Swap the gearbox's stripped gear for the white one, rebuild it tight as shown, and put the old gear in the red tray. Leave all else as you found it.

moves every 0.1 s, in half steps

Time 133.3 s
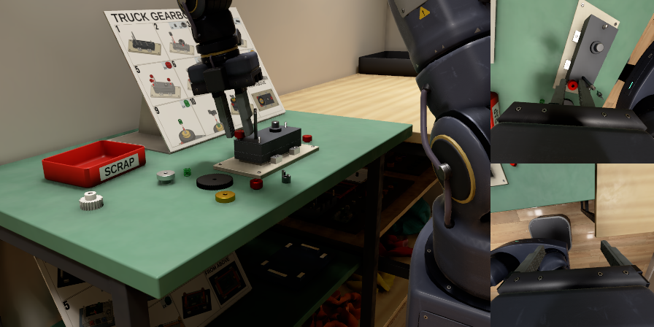C518 R596514487500600500562500578110e666461451 L497552451521598502586483453024e536463399

L500498497524614502500
L500500497524612502500
L500500497524610502500
L500498497524612502500
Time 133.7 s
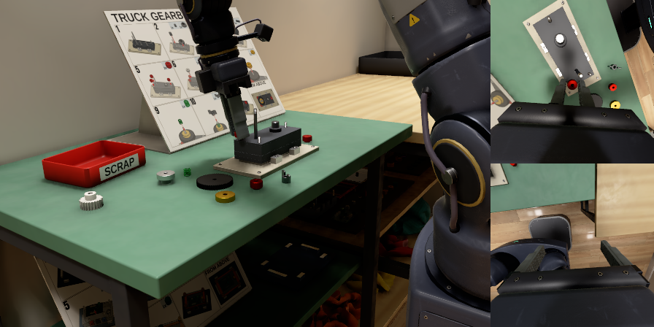C518 R596514487500600500562500578110e666461451 L497552451521598502524497403024e530463394

L502498499524612502500
L502498499524612502500
L502500499524612502500
L500498497524610502500
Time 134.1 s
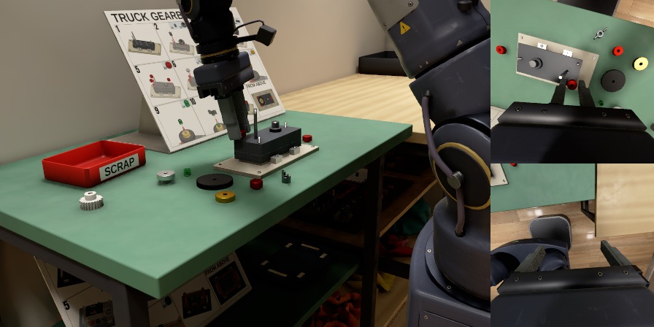C518 R596514487500600500562500578110e666461451 L497552451521598502445513417024e524464389

L500498497524612502500
L502498499524610502500
L500498500524612502500
L502500499524614502500
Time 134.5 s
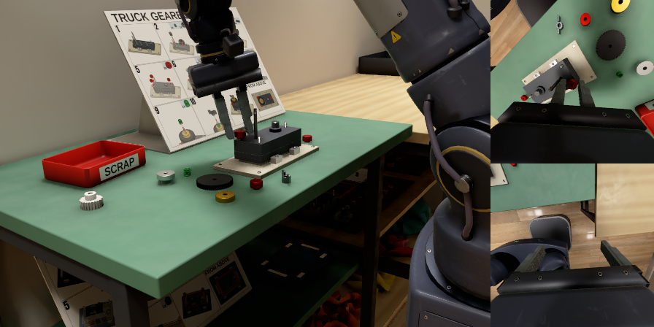C518 R596514487500600500562500578110e666461451 L497552451521598502403521486024e519465385

L500500497522612503500
L500500497524612502500e484508489
L502498499524614502500
L502498499524612502500
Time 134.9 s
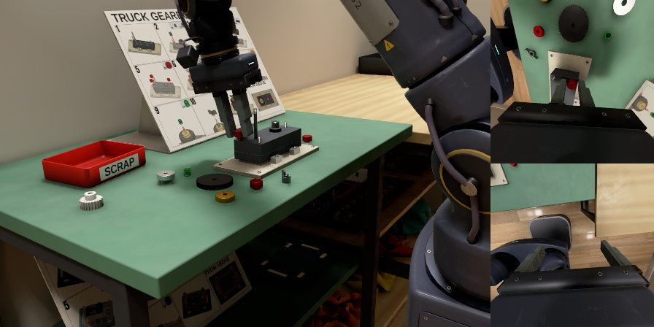C518 R596514487500600500562500578110e666461451 L497552451521598501425515565024e515467383

L502498499524610502500
L500500497524610502500
L502500499525612504500
L502498499524612502500
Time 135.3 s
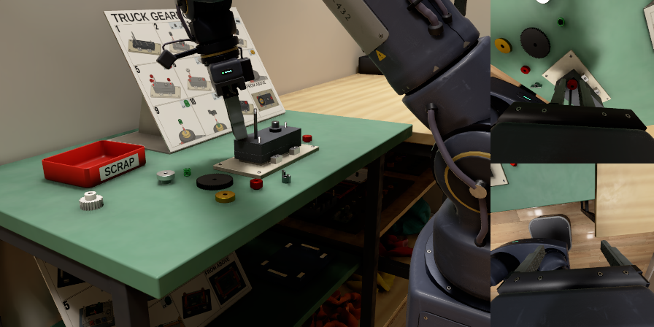C518 R596514487500600500562500578110e666461451 L497552451520598502496499600024e510470380

L502498499524612502500
L499500498524612502500
L500500497521602502500
L502498499514566502500
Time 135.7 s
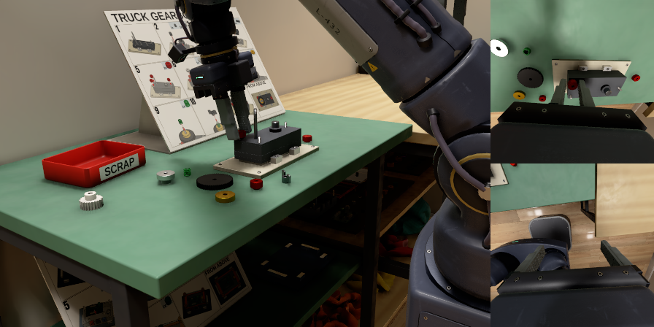C518 R596514487500600500562500578110e666461451 L497552451521598502566485574024e506473377

L502498499506524501500
hold
hold
L502498499500496500490
L502498499500490500500
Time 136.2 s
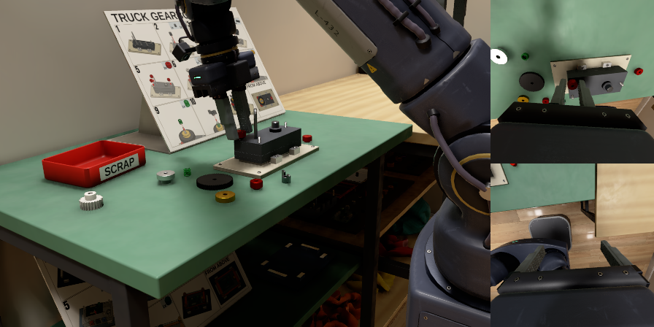C518 R596514487500600500562500578110e666461451 L497552451521598502568484571024e505474377

L502498499497482500500
L502498499492468499500
L502498499486436498500
L502498499482406499500
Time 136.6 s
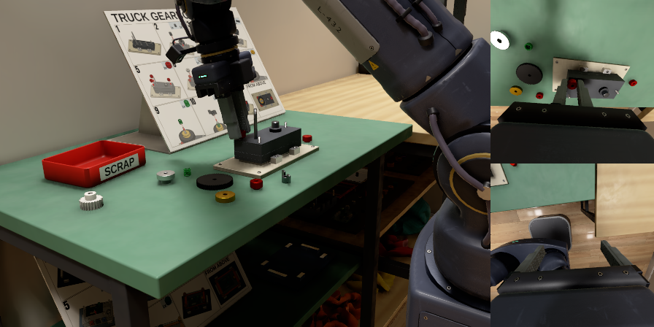C518 R596514487500600500562500578110e666461451 L497552451521598501546489588019e507473378

L502500499479392498493
L502500499476390498500
L502500499476388498500
L502498499476388498500
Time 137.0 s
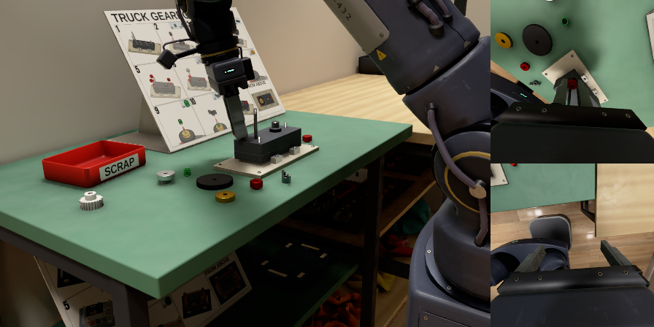C518 R596514487500600500562500578110e666461451 L497552451520598502470504595018e511469380

L502498499475386496500
L502498499475386496500
L500498497475390496504
L500500497474388495500
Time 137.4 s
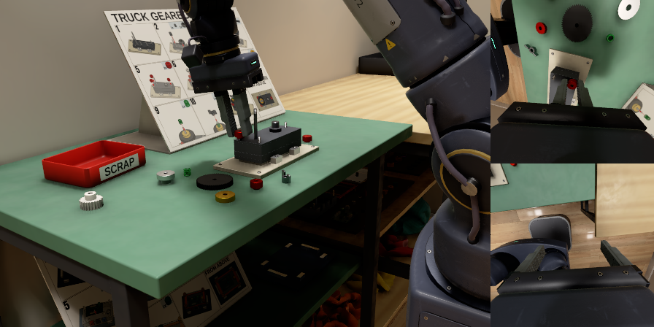C518 R596514487500600500562500578110e666461451 L497552451520598503410517541019e516467382

L500500497474386495500
L500500497475386496500
L502500499476388495500
L502500499476388495500
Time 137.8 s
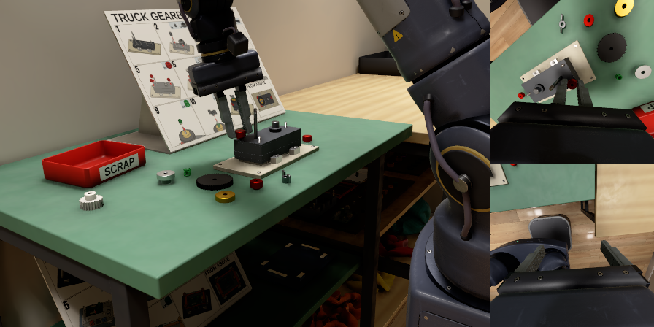C518 R596514487500600500562500578110e666461451 L497552451520598502411519460019e521465386

L502500499476388498500
L502500499476388498500e528492521
L502500499478386497500
L502502499478386497500
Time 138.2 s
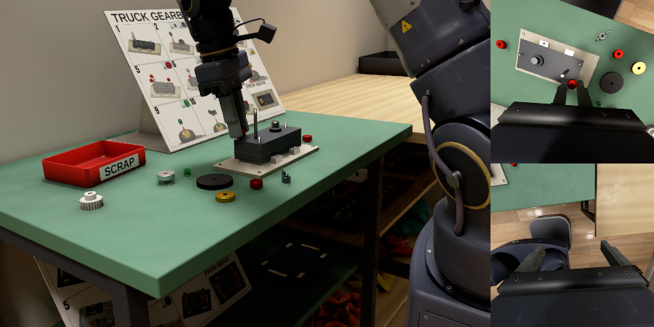C518 R596514487500600500562500578110e666461451 L497551451521598501471508405018e526464391

L502502499476390498500
L502502499476388498500
L502500499476388498500
L502500499476388498500
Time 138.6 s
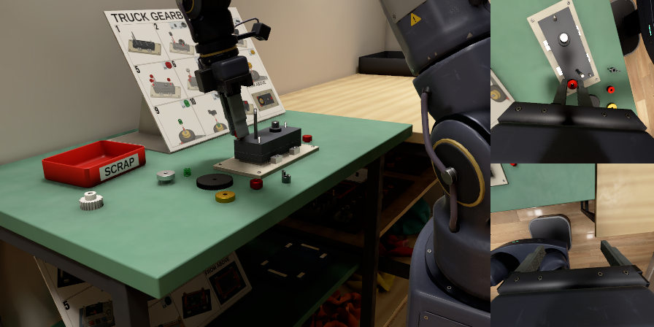C518 R596514487500600500562500578110e666461451 L497552451521598502550491414018e531463394

L502500499476390498500
L502500499475388496500
L502500499475388496500
L502500499478398497500
